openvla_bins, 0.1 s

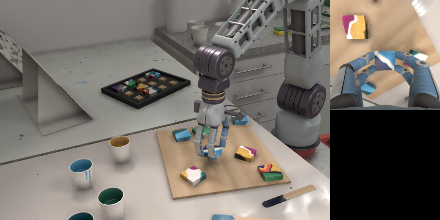R 131 105 933, 4 88 46, -51 42 -75, 44, tips 18 -30 147, 18 30 146, -18 30 146, -18 -30 146. Camera 1484, -5 -88 -47

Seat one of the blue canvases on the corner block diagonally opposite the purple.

124 115 145 129 143 136 60 128 128 128 128 128 128 128 128 128 128 128 128
